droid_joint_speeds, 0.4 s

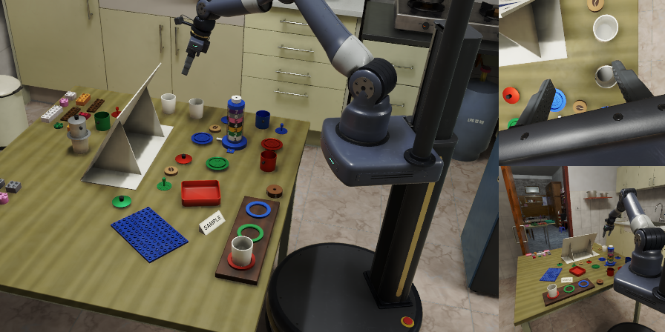R joints 44 59 52 14 54 -41, 566 -434 1000, 34 -6 -94, -18 -98 0, 76. Torso joints 586. Base. Camera 669 1357 1813, -16 -81 -57, -99 15 5

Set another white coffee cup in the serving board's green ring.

[0.03, 0.69, -0.84, 0.01, 0.06, 0.11, 0.31, 0.000, 0.000, 0.000, 0.000]
